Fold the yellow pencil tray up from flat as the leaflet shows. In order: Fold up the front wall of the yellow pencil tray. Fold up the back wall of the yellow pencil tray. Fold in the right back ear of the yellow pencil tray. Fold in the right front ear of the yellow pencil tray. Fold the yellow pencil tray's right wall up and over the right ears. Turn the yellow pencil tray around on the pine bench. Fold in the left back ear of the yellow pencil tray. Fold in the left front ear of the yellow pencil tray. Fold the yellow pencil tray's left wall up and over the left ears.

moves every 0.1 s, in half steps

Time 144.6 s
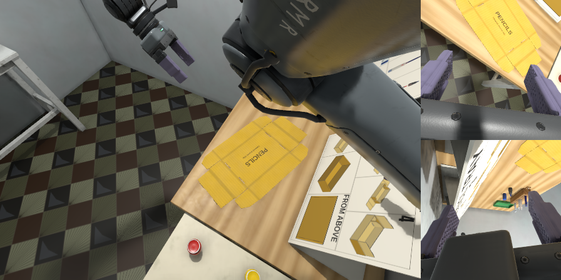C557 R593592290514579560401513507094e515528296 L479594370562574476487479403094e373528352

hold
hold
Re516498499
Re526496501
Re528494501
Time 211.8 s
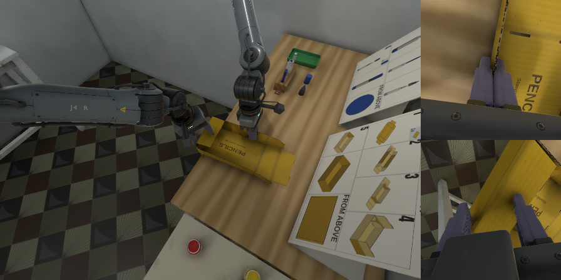C557 R487648350533594512588465531057e403550304 L533657354520597486457496410005e515559438

hold
hold
R496500490500512496500
R493498478500524494500
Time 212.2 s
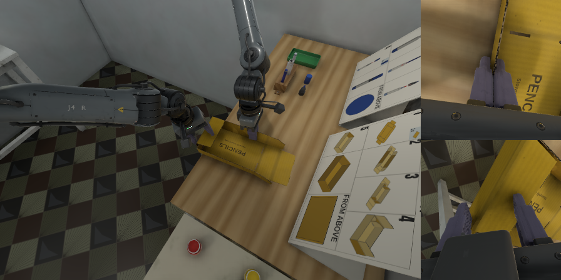C557 R487648349536593511589463525057e402550304 L533657354520597486457496410005e515559438

R493500474500528496500
R501502472500526498500
R503500472500516500500
R503500476500502500500
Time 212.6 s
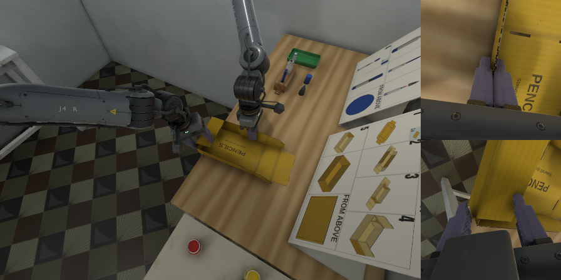C557 R487648343538592505592462512057e399549304 L533657354520597486457496410005e515559438

R502500488500484500500
R500502502500470500500
R500502508500466500500
R500500510500464502500
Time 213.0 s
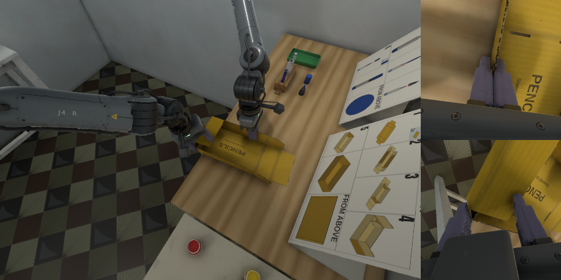C557 R487648343536592513587462531057e401547302 L533657354520597486456496410005e515559438

R500500510500466502500
R502500508500470500500
R506500502500482500500
R510500498
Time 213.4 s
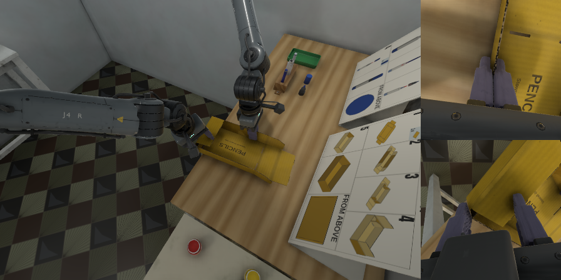C557 R487648344532593519580462546057e404547300 L533657354520597486456496410005e515559438

hold
R504500500
hold
R502500500502500498500
hold
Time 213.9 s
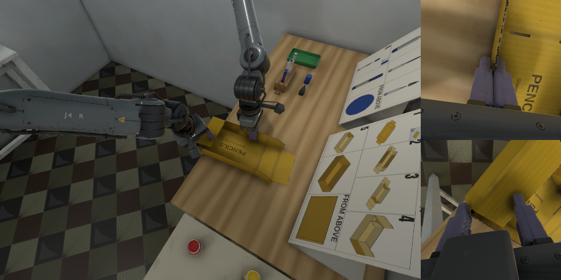C557 R488648343532593520580462547057e405547300 L533657354520597487456496410005e515559438

hold
R504504502494502506500
R506506504490504514500
R508510506491506520500
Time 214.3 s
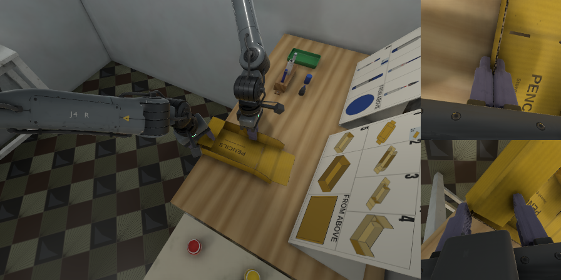C557 R488649343528595516582468547057e407548301 L533657354520597487456496410005e515559438

R508512504489506522500
R506514504489502522500
R504516504489500520500
R504518504491500516500
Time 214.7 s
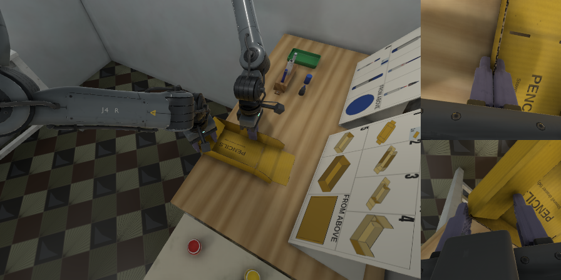C557 R489651344511599507587487547057e418553305 L533657354520597487456497410005e515559438

R504518504494500512500
hold
R502504504498500500500
R502502502
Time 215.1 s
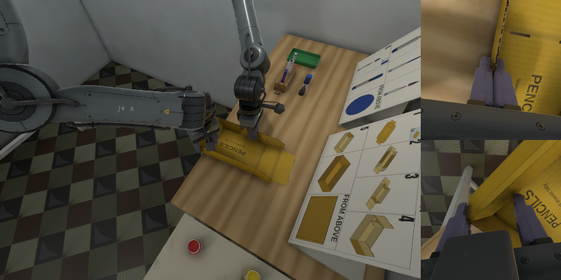C557 R489653344506600503588494547057e422555308 L533657354520597487456497410005e515559438

hold
hold
R500502506502486500500
R498502510502472500500
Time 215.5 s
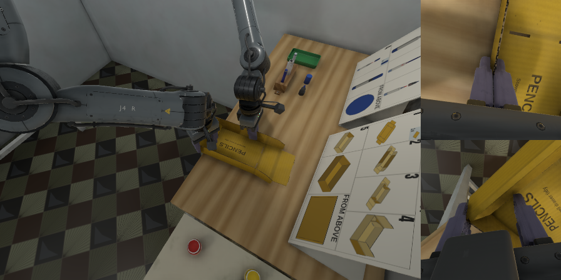C557 R489654344505600504584494554057e423555308 L533657354520597487456497410005e515559438

R498504508500468498500
R498504506500464498500
R500504504502464500500
R498504500500466500500
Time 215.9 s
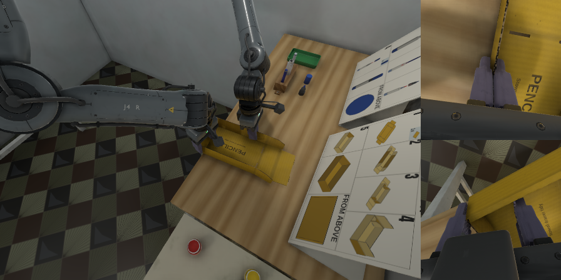C557 R489654345504600505567494574057e425553306 L533657354520597487456497410005e515559438

R496502492500478498500
R491502484502494500500
R490502488510510504500
R492504500518522505500
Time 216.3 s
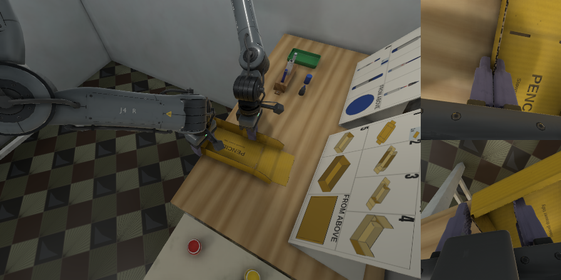C557 R487654343503599510567490573057e425552304 L533657354519597486456496410005e515559438

R492504508520528505500
R492502508520530507495
R492502508522528507500
R494502508522528505488
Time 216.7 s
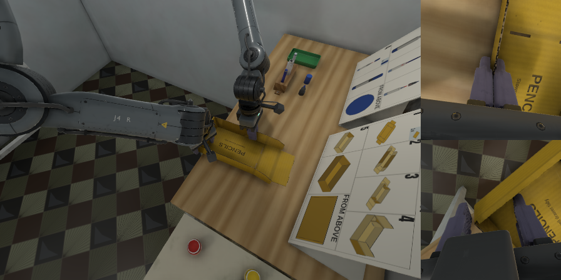C557 R486655345502597526582483554057e422553305 L533657354519597486456496410005e515559438

R492502508520528507500
R492500510520528507486
R501500516520528505500
R505498524522528505492
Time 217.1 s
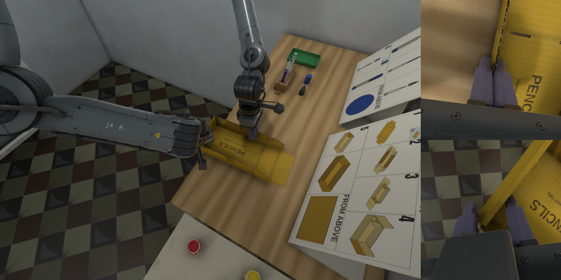C557 R485655347505592539593482531034e419554306 L533657354519597486455497411005e516559439

R509498528522528505500
R515496531522526505492
R517496529522528505500
R523494531524528503492
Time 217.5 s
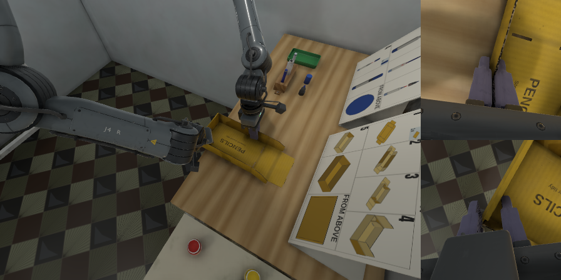C557 R486655352509585551599485508026e418555309 L535657355520597487454498411007e516559439

R525494529524528501500
R527494529524530499490
R529496531526530499500
R531496533526532497490
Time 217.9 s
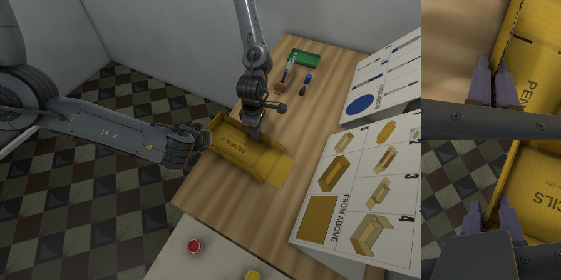C557 R487654356516578561599491486024e416557312 L536656354520597487454498411009e516558438

R533498531526534499490
R531500527528536501500
R533502523530538503500
R535504523528538503500
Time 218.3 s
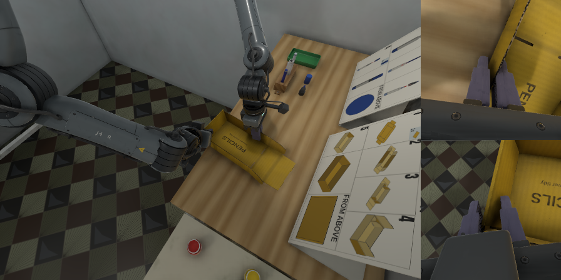C557 R489653359527569567594498465026e413559315 L537656354521597487455497411010e517558438

R531508519520526501500
hold
hold
R518504509512518494515 L486502502498512504500
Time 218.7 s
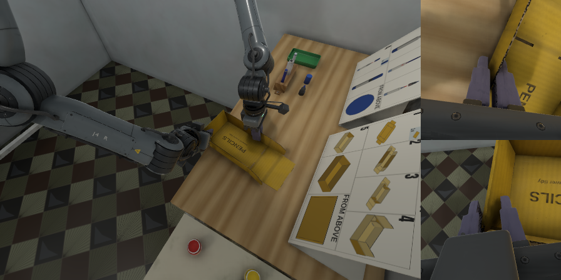C557 R490652359531567568591498459026e411560317 L537656353520597486453497412010e517558438

R512496500514524488510 L500502502498526504500
R514494496514528486500 L504502506500526502500
R516496493512528488513 L502504504500520500500
R506498500508518492500 L498502498500510500500
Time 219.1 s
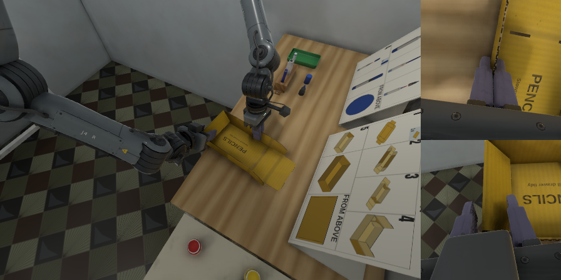C557 R492651359546559566585493447041e404560320 L537657354516597481437496423005e520556438

R504500500504510496500
R508502506504506498500
R512502512502506496500
R517504517502508494500
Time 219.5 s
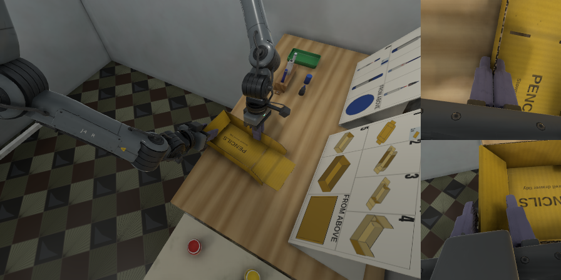C557 R494651360553555564581491441040e403561322 L537657354516597482436496423005e520556438

R515508518502508494500
R513510516502508496500
R510510512502506496500
R506506506
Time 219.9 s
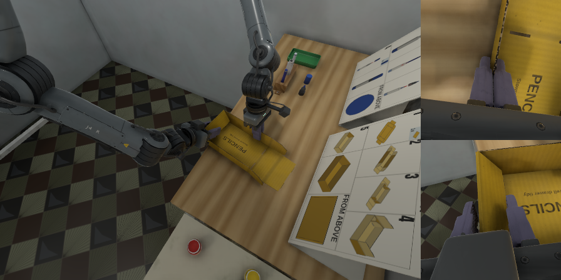C557 R496653363558553562577490437040e403563326 L537657354516597482436496423005e520556438

hold
R502500500
hold
R502500502502500500500
R506500506506500496500
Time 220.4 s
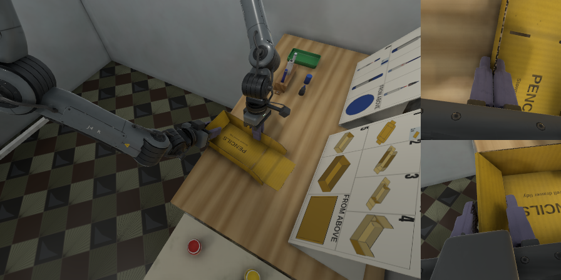C557 R497653363558552563577490437040e404563326 L537657354516597482436496423005e520556438

R512498512512500492500
R514496514514500490500
R512494512512500490500
R508496510508500494500
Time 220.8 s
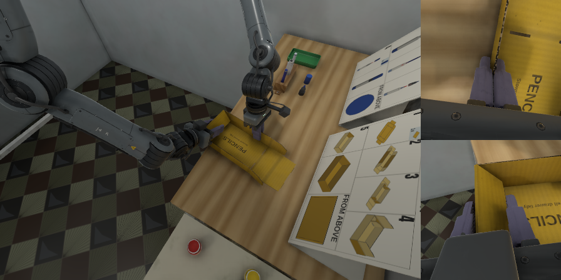C557 R500653365561543566576490436040e409564327 L537657354516597482436496423005e520556438

R506500508
hold
hold
hold
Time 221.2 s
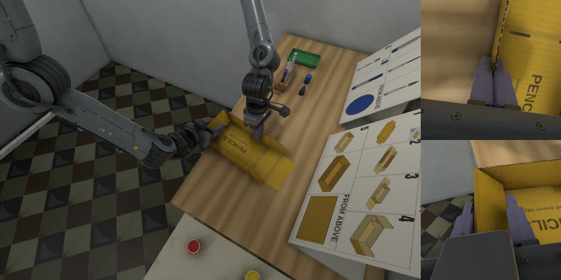C557 R501652367562541567576490436040e410565328 L537657354516597482436496423005e520556438

R498504502496500504492
R496508504494500510490
R494510504494502512485
R492510504494502512478
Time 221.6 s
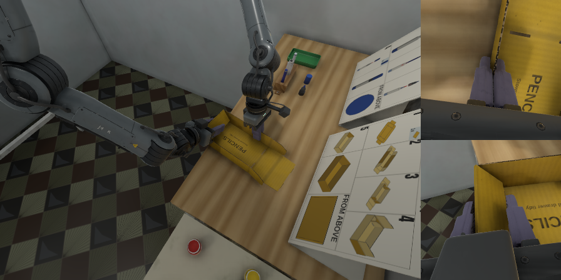C557 R500654367560547565576492436040e409565328 L537657354516597482436496424005e520556438

R490510504496500514500
R492508504496500512482
R496504502498500510500
R496502502500500510497
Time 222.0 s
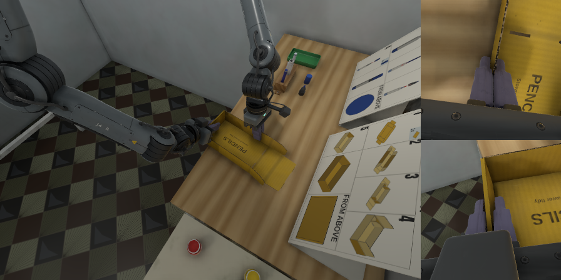C557 R498655368555553564577498436012e407565329 L537657354516597482436496423005e520556438

R496504502
R498504500498500504500
hold
hold
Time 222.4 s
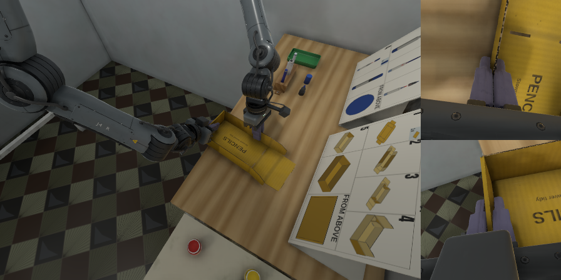C557 R498656368553556564577500436010e407565329 L537657354516597482436496423005e520556438

hold
hold
R498500500500500500503
hold
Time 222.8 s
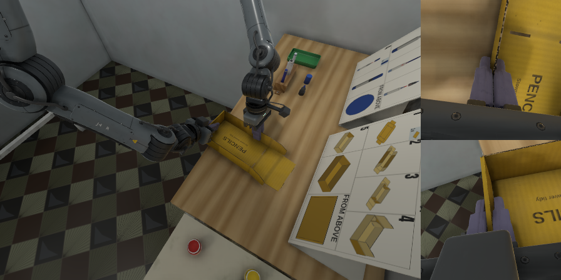C557 R498656368553556564577500436010e407565329 L537657354516597482436496423005e520556438

R500494500496500504500
R502490502492500506500
R508496510490500508500
R513506516490500508500
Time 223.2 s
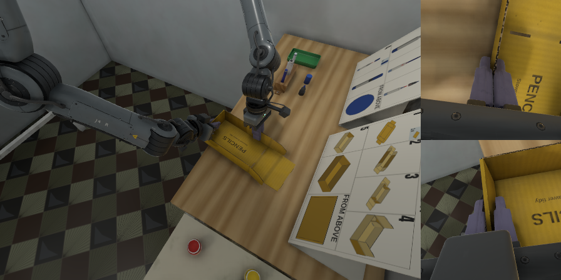C557 R499655369550562560577500436013e405564329 L537657354516597482436496424005e520556438

R510510514494498504500
R504514506
hold
R502510502500500500493
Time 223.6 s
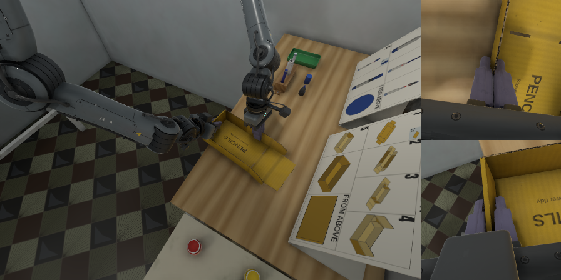C557 R500656370549565559577500436014e407565330 L538657354516597482435497424005e520556438

R502508502502500500493
R502506504502500498486
hold
hold
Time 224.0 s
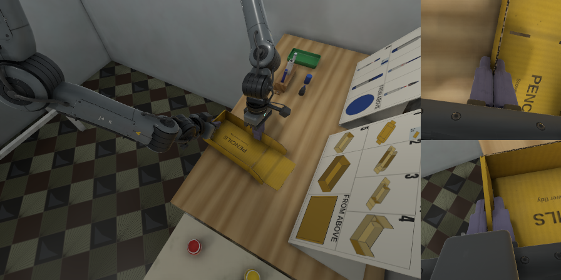C557 R499656370549565558576500436010e406565330 L538657354516597482435497424005e521556438

hold
R502504504504498498495
R502504504504498498495
R502508504
R504516504504498498515
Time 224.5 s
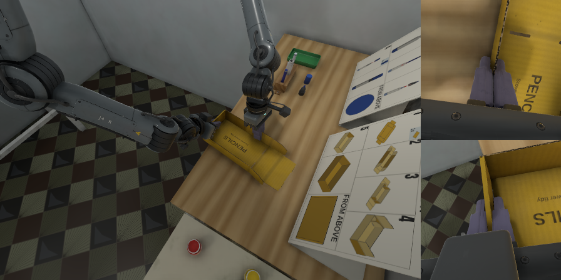C557 R499656370549565558576500435009e406565330 L538657354517597482435497424005e521556438

R502518504
hold
R502512504
R502496506504496498493
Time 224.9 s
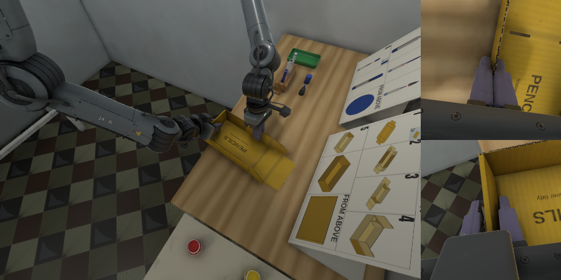C557 R499657370549566557576500435024e406565330 L538657354517597482435497424005e521556438

R504490506
R504492506
hold
hold
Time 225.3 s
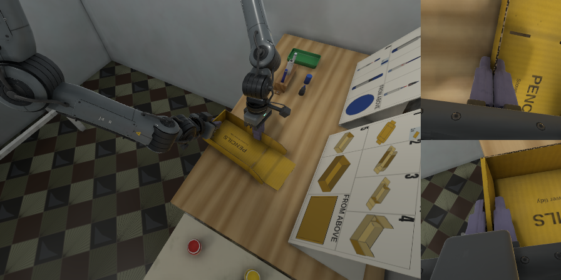C557 R499656370549565559577500436013e406565330 L538657354516597482435497424005e521556438

hold
hold
hold
R502500502490500508522
R500500500481500517500
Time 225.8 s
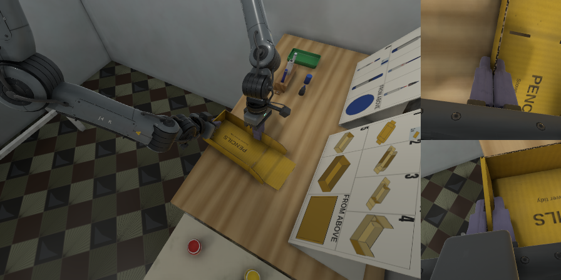C557 R499656370548566558577500436010e406565330 L538657354516597482435497424005e520556438

R498504498477498521500
R498508498475498521500
R500508498475500521500
R496506496475500521500
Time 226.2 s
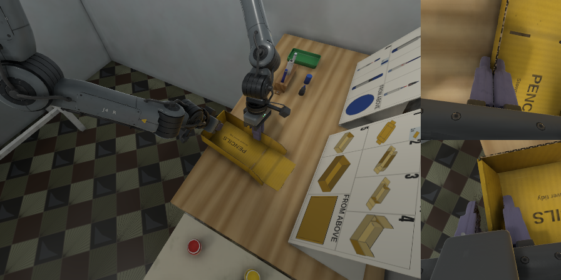C557 R499657369535583542576500436032e407565330 L537657354516597482436496423005e520556438

R496504494475500521500
R496506494477500521500
R496504494477500521500
R494504494475500521500
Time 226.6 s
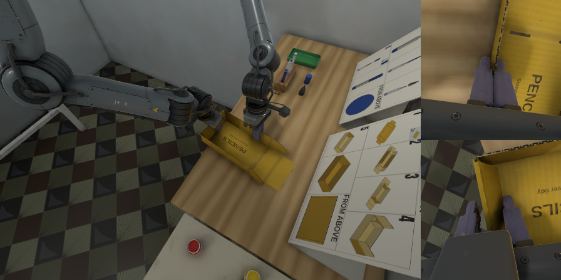C557 R498658368521594525576500435032e412566332 L537657354516597482436496423005e520556438

R494504496475500521500
R494504494475500523500
R496502494475500521500
R496502494479500519500
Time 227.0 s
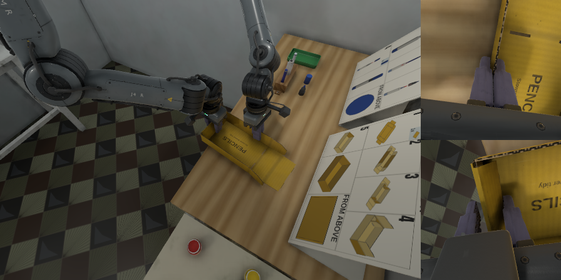C557 R497659367506600506576500435032e419567335 L537657354516597482436496423005e520556438

R496502498486500512500
L500500500
hold
hold
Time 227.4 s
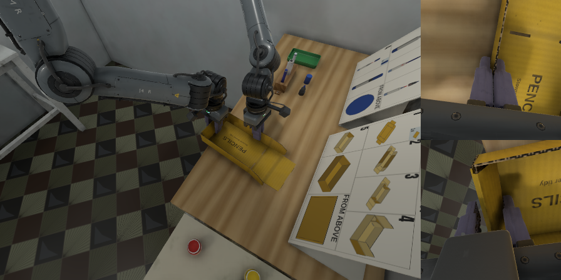C557 R496659366500600500576500435032e422568337 L537657354516597482436496423005e520556438

R500498500514500492500
R500496500525502483500
R498496496529502481500
R500496498531502481500
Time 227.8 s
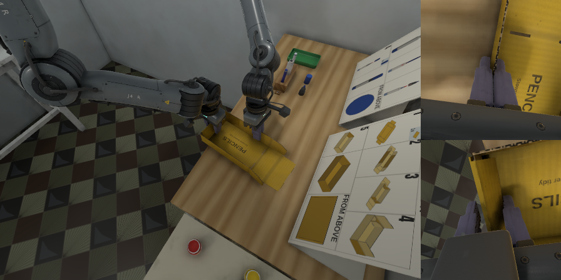C557 R496658366510598515576502435032e416567335 L537657353516597482436496423005e520556438

R502494498531502481500
R500494498531502481500
R498494498529502481500
R498494498529502481500
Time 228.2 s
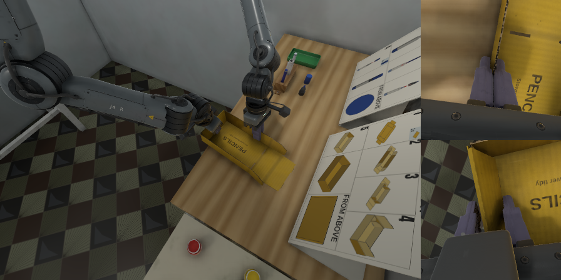C557 R496657366524590537576507435032e409566332 L537657354516597482436496423005e520556438

R500492496531504481500
R500490496531502481500
R498490496529502481500
R500492496529502481500
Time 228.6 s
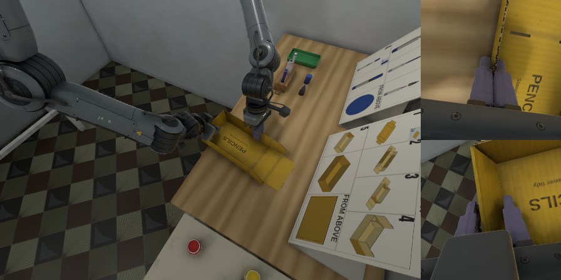C557 R496655365538574556576511435032e406565330 L537657354516597482436496423005e520556438

R498492498529502481500
R502490498529502483500
R506496506522502487500
R512500512514502490503
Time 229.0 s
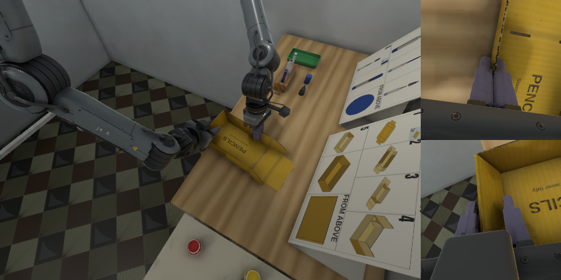C557 R497653365547556569576514437032e410565329 L537657354516597482436496423005e520556438

R511502516
R508502512502500498488
R502502508498500502500
R494504506496500504480
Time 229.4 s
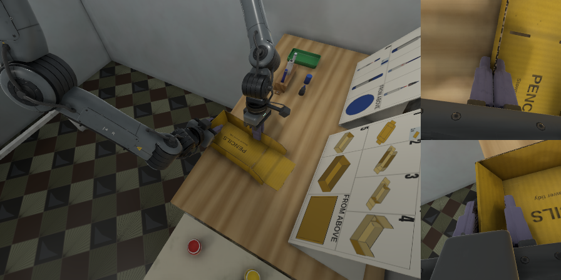C557 R498654367548553570576514437036e412566330 L537657354516597482436496424005e520556438

R492506504496500504500
R492506502496498504500
hold
R500502500500500500497
